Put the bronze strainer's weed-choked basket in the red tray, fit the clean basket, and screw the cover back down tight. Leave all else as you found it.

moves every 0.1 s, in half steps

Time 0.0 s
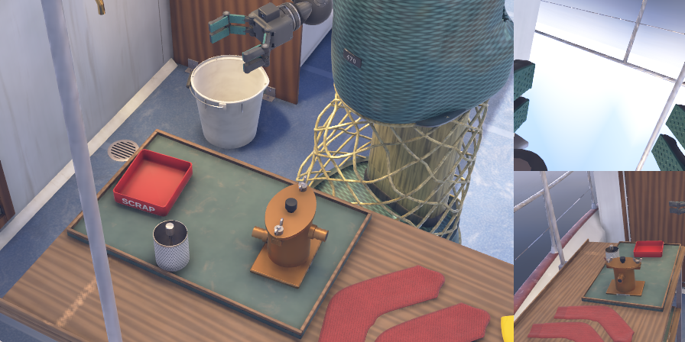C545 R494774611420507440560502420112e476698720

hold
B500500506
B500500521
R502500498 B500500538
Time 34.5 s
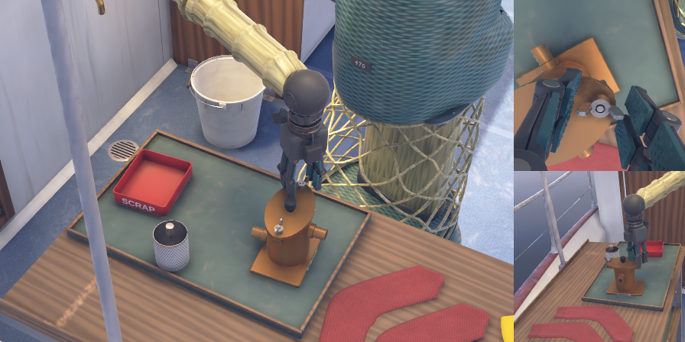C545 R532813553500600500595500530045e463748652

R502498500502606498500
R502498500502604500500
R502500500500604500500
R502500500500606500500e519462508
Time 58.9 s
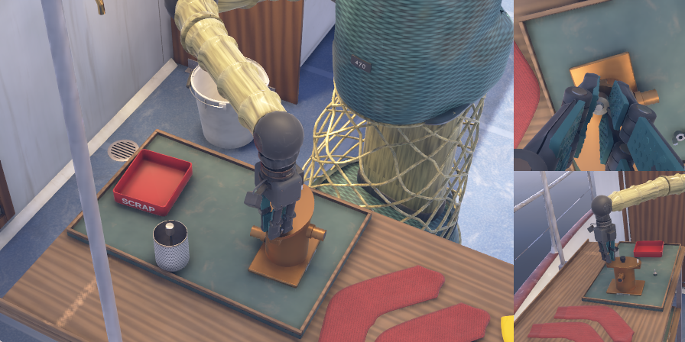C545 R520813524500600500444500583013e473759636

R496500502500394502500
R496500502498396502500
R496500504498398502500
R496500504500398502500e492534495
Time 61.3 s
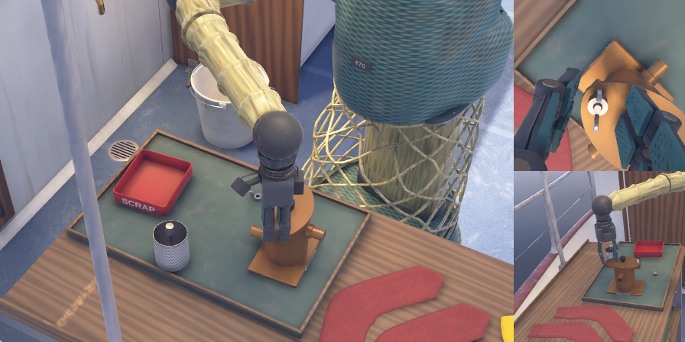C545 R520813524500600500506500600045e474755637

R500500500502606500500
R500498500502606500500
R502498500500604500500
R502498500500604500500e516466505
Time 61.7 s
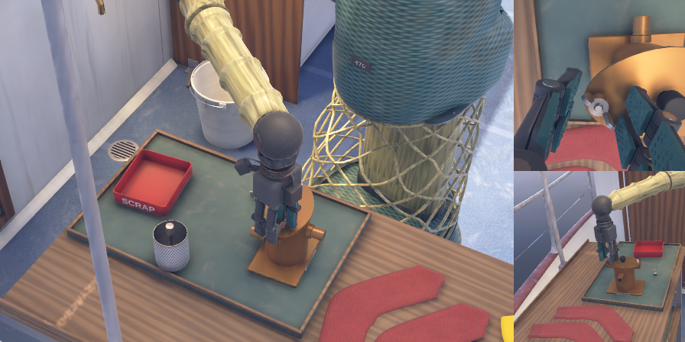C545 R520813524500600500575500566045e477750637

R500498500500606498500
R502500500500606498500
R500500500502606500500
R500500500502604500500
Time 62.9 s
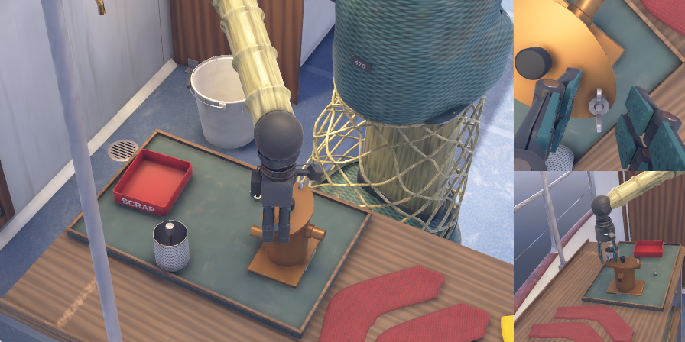C545 R519813524500600500485500401045e493729639

R502500502500610498500
R502500500500612500500
R500498500502612500500e552466497
R502500500502610498500
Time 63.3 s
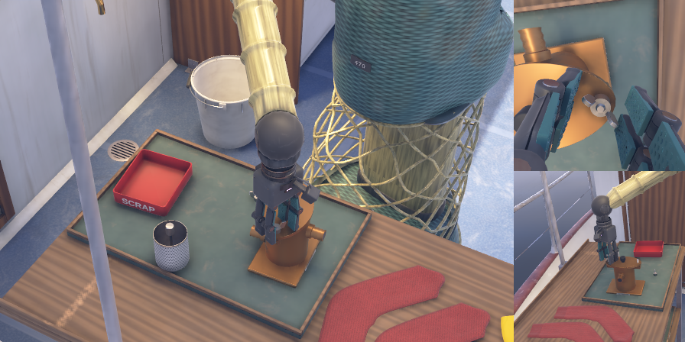C545 R520813524500600500416500445045e503721639

R500498500500592500500
R500498500500550500500
R500500500
hold
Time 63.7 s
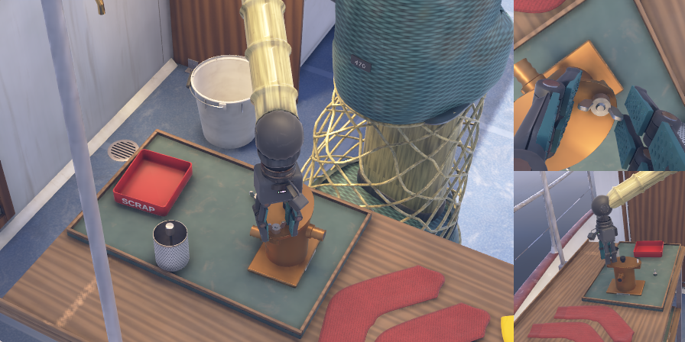C545 R519813524500600500403500475045e508718639

hold
R502498500500500500460
R502498500500500500460
R500500500500500500460
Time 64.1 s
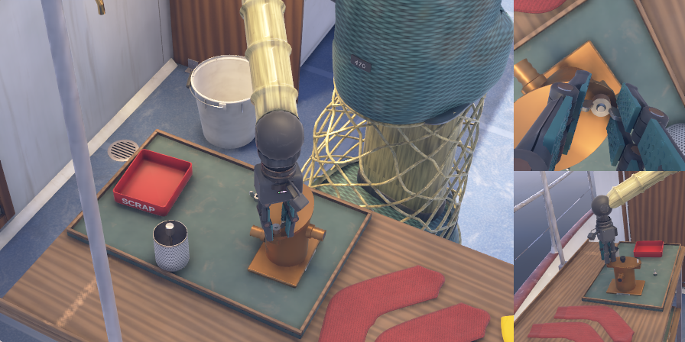C545 R519813524500600500403500475017e508718639

R500500500500500500471
hold
hold
R502500500500482500500
R502500502500438500500
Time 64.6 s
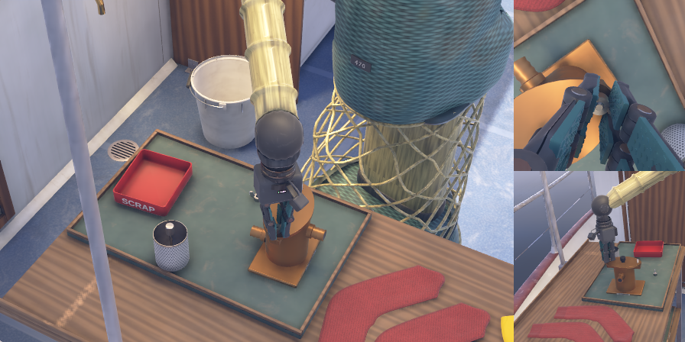C545 R519813524500600500404500471013e508719639

R502500502500402500500
R500500502498390500500
R500500502498390500500e454530502
R500500502498388500500
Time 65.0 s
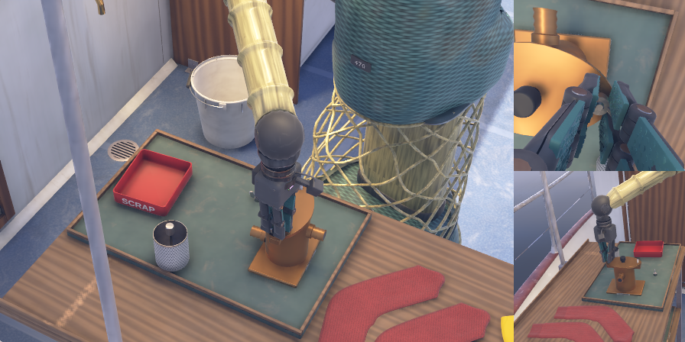C545 R519813524500600500443500418013e498724639

R500500502500386500500
R500500502500386500500
R500500502498388500500
R500500502498388500500
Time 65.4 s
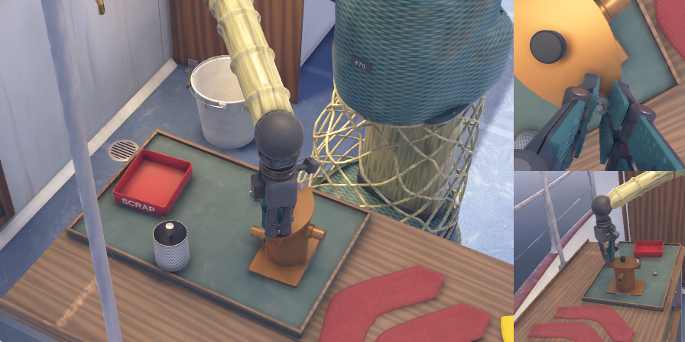C545 R520813524500600500533500406013e489732639

R500500502498388500500
R498500502500390500500e472532498
R498500502500392500500
R498500502500394500500
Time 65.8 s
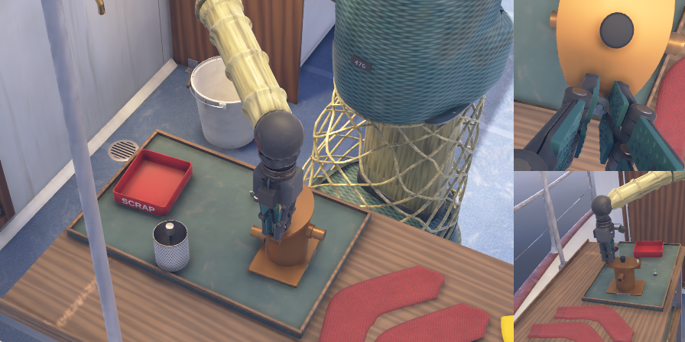C545 R520813524500600500587500451013e483739639

R498500502500394500500
R498500502498394500500
R498500502498394500500
R498500502500394500500
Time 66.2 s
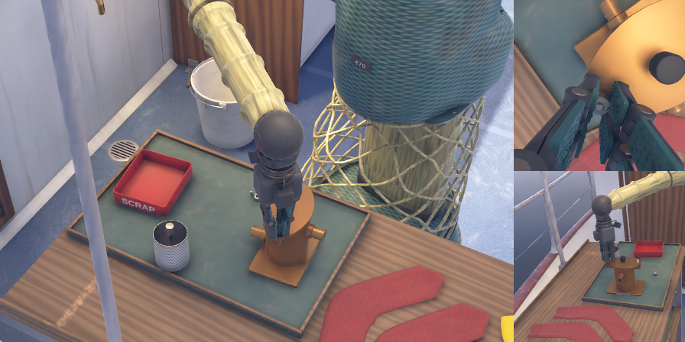C545 R520812524500600500593500537013e478747638

R498500502500394500500
R498500502498394500500
R498500502498394500500
R496500502500394502500
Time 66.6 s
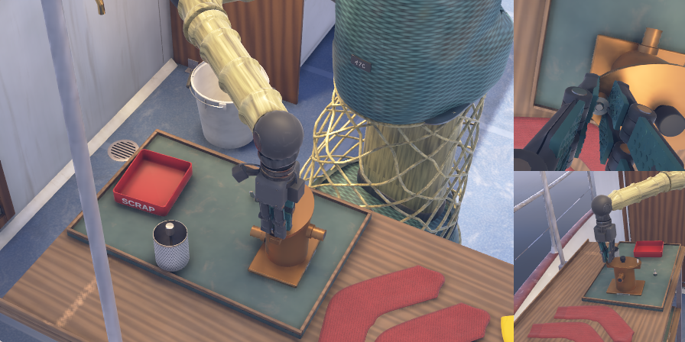C545 R520812524500600500547500588013e475753637

R496500502500394502500
R496500502498396500500
R496500502498396500500
R496500502498394502500
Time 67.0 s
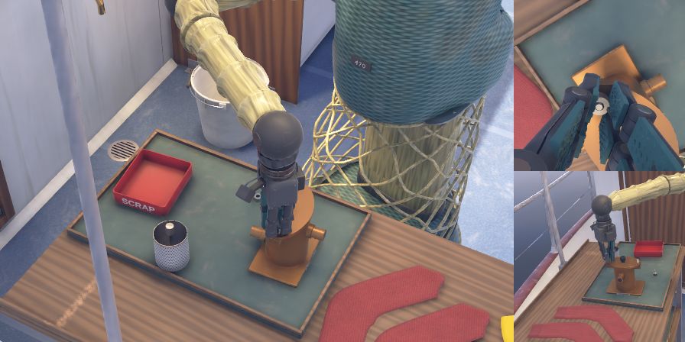C545 R520812524501600500469500595013e473758636

R496500502500394502500
R496500502500394502500
R496500502500398502500
R496500502498398502500
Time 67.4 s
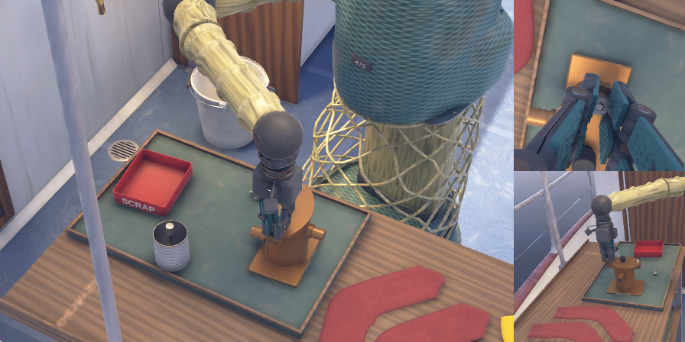C545 R520812524500600500407500536013e472763635

R496500504498398500500e492526497
R496500504500410500500
R496500502500446502500
hold
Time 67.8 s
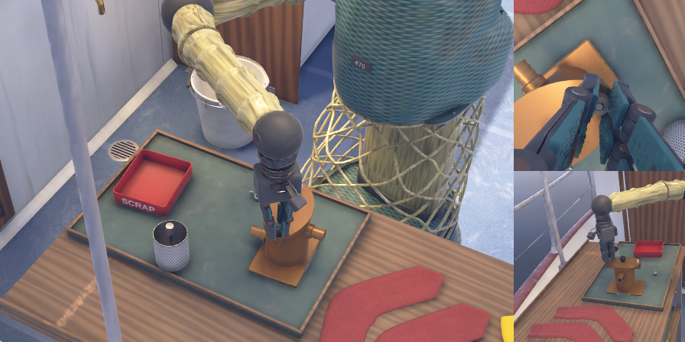C545 R520812524500600500403500476013e472767635

hold
R496500502500500500532
hold
hold
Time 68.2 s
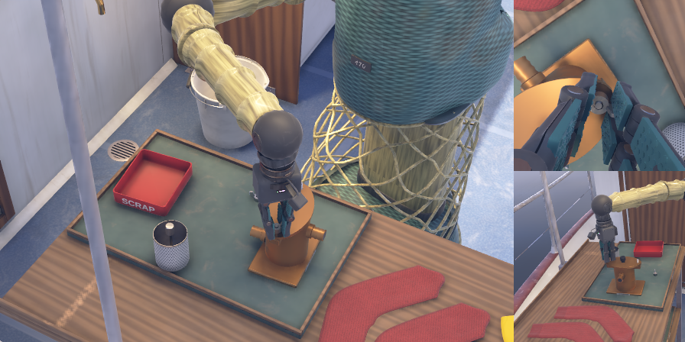C545 R520812524501600500403500474018e471767635

hold
hold
R502500500502528500500e504486502
R502498500502568500500
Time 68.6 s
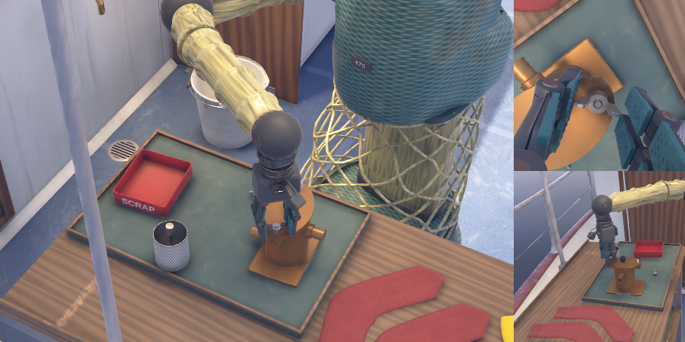C545 R519812524500600500402500482045e472766635

R500498502500592500500
R500500502500600500500
R498500500502602500500
R502498498502604500500
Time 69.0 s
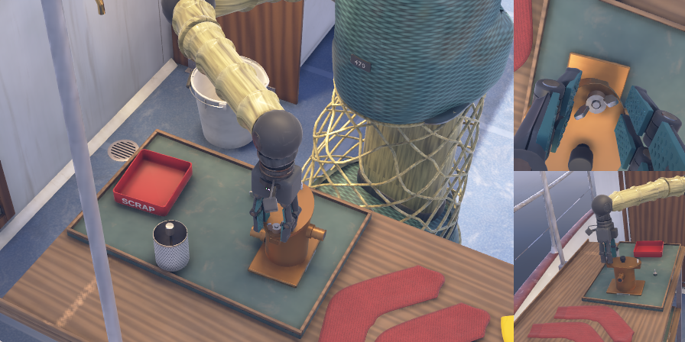C545 R519812524500600500415500552045e472761636

R502500500500604500500
R500498502500604500500
R498500500500606500500
R502498498500606498500
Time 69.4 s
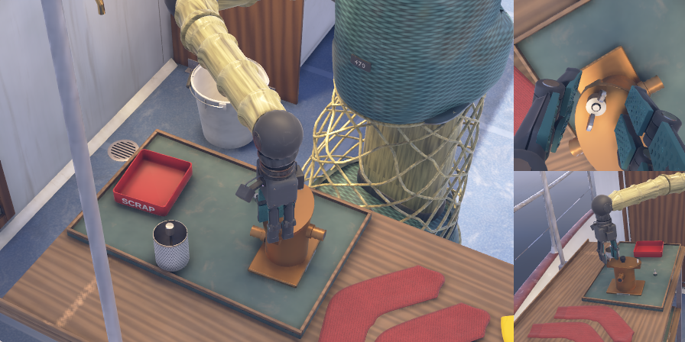C545 R519812524500600500478500597045e474757636

R502498500500606498500
R500498502502606498500
R500500502502606500500
R500500500500606500500
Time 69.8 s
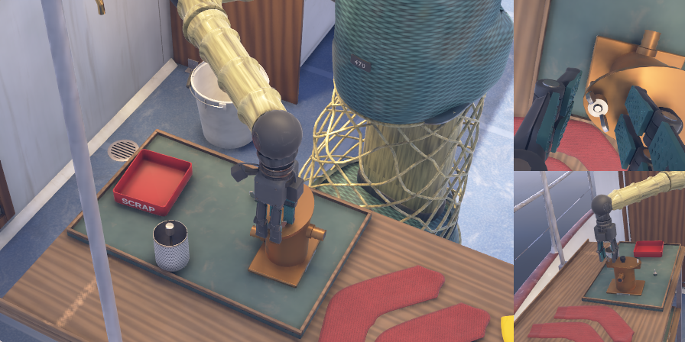C545 R519812524500600500555500584045e476751637

R502500500500604500500
R500498500502604500500
R502500500502606498500e520466504
R502500500500606500500
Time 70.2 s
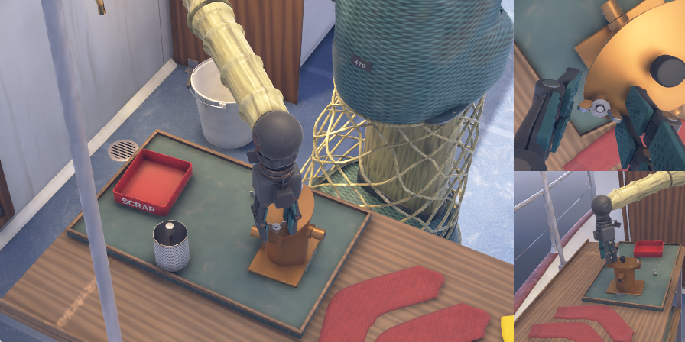C545 R519813524500600500598500520045e479745638

R502498500500606500500
R500498500500604500500
R500500500500604500500
R502498500500606500500
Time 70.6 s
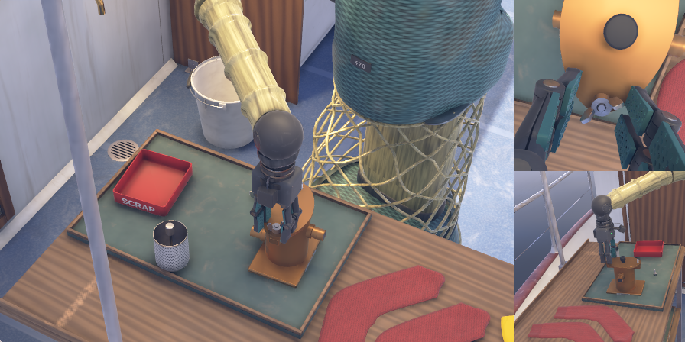C545 R519813524500600500583500444045e484738639

R502498500502610498500
R500498500502610498500
R500500500500610500500
R502500500500612500500
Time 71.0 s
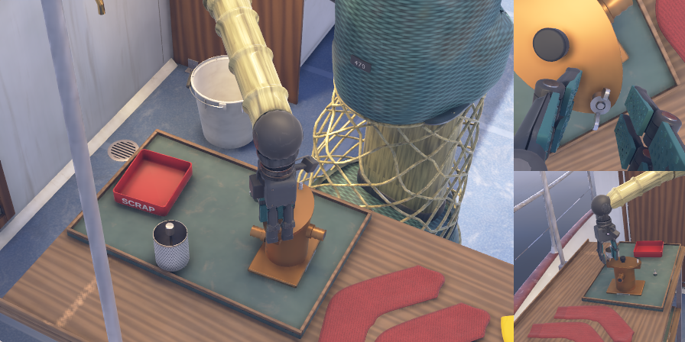C545 R519813524500600500514500401045e490731639

R504498500502610500500
R500498500502610500500e546462500
R500500500500610500500
R502498500500610500500
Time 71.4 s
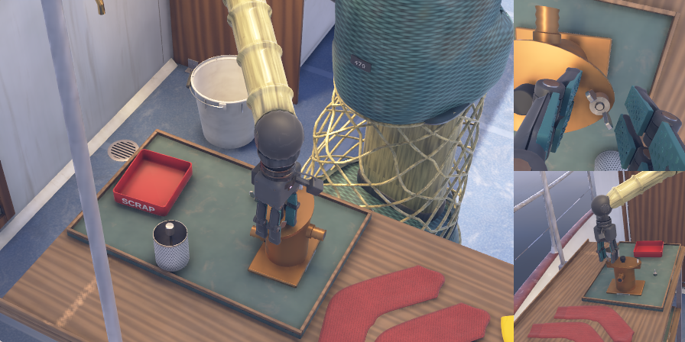C545 R519813524500600500436500423045e500723639

R502500500500610498500
R500500498500590498500e548474498
R500500500500546500500
hold
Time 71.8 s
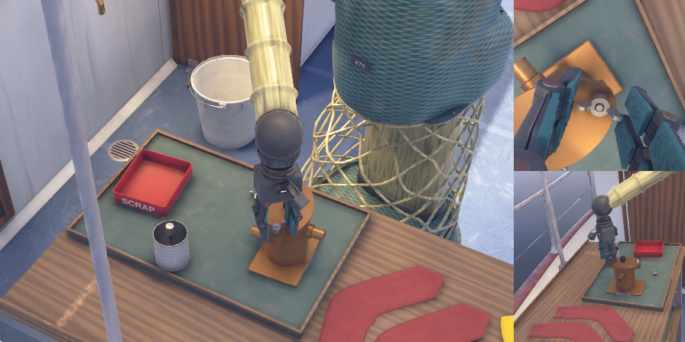C545 R519813524500600500403500475045e509718639

hold
R500498500500500500500
R502498500
hold
